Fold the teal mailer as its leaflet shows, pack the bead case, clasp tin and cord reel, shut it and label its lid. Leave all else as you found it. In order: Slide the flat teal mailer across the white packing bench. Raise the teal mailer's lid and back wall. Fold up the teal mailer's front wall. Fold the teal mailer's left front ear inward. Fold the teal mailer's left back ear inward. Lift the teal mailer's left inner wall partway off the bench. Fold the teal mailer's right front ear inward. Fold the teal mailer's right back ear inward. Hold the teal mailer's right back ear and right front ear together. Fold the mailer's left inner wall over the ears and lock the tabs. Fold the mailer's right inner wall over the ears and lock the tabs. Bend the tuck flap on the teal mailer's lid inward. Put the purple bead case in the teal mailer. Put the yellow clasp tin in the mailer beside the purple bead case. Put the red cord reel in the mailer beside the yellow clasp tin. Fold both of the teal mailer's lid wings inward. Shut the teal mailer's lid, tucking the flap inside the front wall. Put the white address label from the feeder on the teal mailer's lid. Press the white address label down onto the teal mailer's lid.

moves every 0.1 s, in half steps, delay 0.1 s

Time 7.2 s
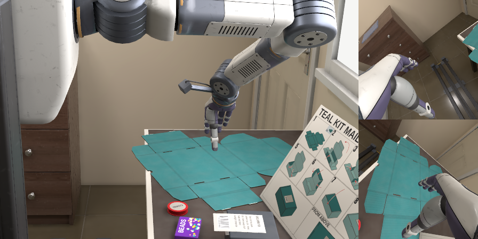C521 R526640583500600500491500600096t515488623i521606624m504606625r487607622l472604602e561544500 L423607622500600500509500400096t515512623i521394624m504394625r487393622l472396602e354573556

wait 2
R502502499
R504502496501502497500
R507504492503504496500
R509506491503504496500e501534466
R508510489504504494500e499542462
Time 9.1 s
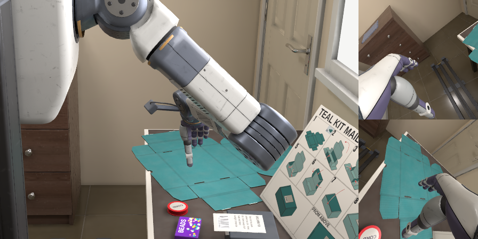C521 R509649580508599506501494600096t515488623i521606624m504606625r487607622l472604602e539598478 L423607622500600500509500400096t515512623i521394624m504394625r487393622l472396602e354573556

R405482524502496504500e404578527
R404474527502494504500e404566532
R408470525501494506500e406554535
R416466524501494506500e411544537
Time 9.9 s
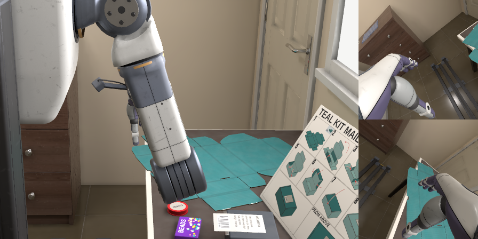C521 R473639590501600508494492600096t515488623i521606624m504606625r487607622l472604602e503622490 L423607622500600500509500400096t515512623i521394624m504394625r487393622l472396602e354574556

R468480507e465508515
R479486503501498502500e478504511
Re491502504
hold
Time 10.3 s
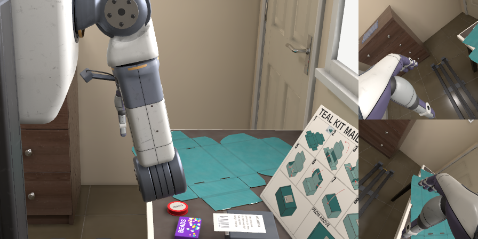C521 R465634591499600509492491599096t515488623i521606624m504606625r487607622l472604602e494624494 L423607622500600500509500400096t515512623i521394624m504394625r487393622l472396602e354573556

hold
hold
B501500499
B503500495
B507500489
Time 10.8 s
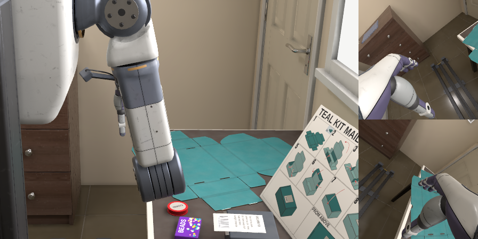C521 R465634591499600509492491599096t515488623i521606624m504606625r487607622l472604602e494624494 L423607622500600500509500400096t515512623i521394624m504394625r487393622l472396602e354574557

B511500481
B516500473
B521501466
B526502460
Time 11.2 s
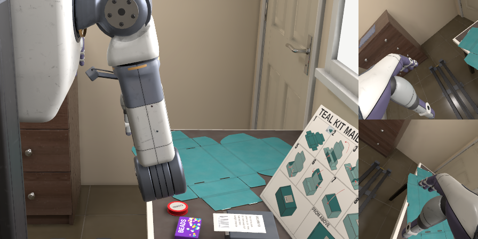C521 R471634593500600509497491600096t515488623i521606624m504606625r487607622l472604602e495624494 L431607626500600500504500400096t515512623i521394624m504394625r487393622l472396602e358574564

B531502454
B535503448
B540506442
B544508437
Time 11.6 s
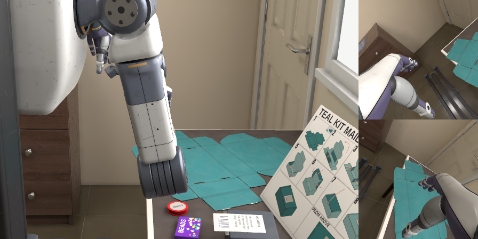C521 R486634598501600509510491599096t515488623i521606624m504606625r487607622l472604602e497624497 L450607636500600500491500400096t515512623i521394624m504394625r487393622l472396602e370573584

B549511432
B553515427
B556519424
B559523421
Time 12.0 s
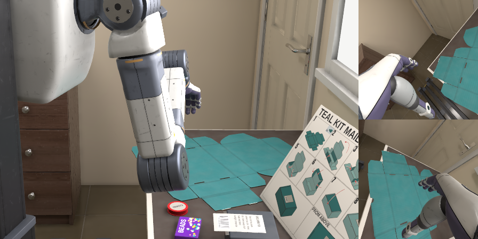C521 R505634603502600509529491595096t515488623i521606624m504606625r487607622l472604602e496624502 L477606648500600500472500404096t515512623i521394624m504394625r487393622l472396602e389573612

B562528417
B563533414
B562538412
B561543412
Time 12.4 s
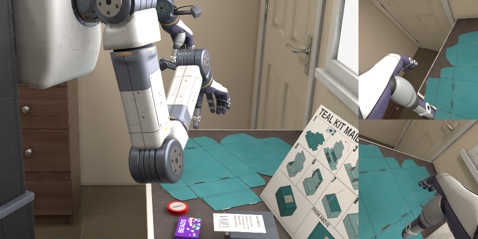C521 R524634608504600508550491586096t515488623i521606624m504606625r487607622l472604602e492624511 L507607657500600500450500413096t515512623i521394624m504394625r487393622l472396602e413573644

B558547412
B556551411
B552553412
B546555414
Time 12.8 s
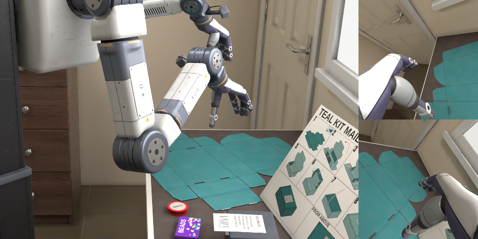C521 R538634609506600506571491570096t515488623i521606624m504606625r487607622l472604602e482624524 L534607661500600500429500429096t515512623i521394624m504394625r487393622l472396602e439573672

B541557415
B537557417
B532555422
B526553424
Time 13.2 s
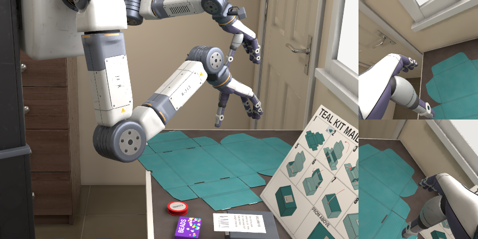C521 R543634607508600505586491551096t515488623i521606624m504606625r487607622l472604602e468624538 L552607659500600500414500448096t515512623i521394624m504394625r487393622l472396602e463573692

B521551428
B517547433
B513543438
B510540442
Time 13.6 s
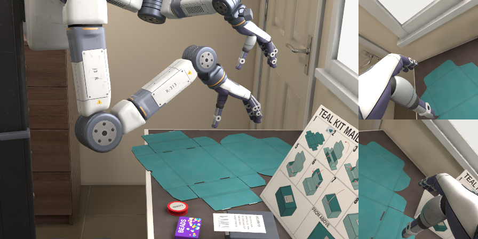C521 R542634603508600503594491532096t515488623i521606624m504606625r487607622l472604602e454624551 L561607651500600500405500467096t515512623i521394624m504394625r487393622l472396602e481573702

B507535449
B505530455
B503525461
B502520469
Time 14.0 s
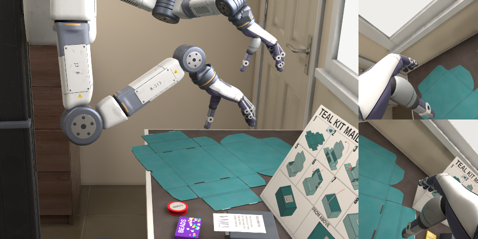C521 R537634598509600502598491517096t515488623i521606624m504606625r487607622l472604602e442624560 L564607643500600500402500482096t515512623i521394624m504394625r487393622l472396602e492573706

B501515476
B500511482
B500507489
hold
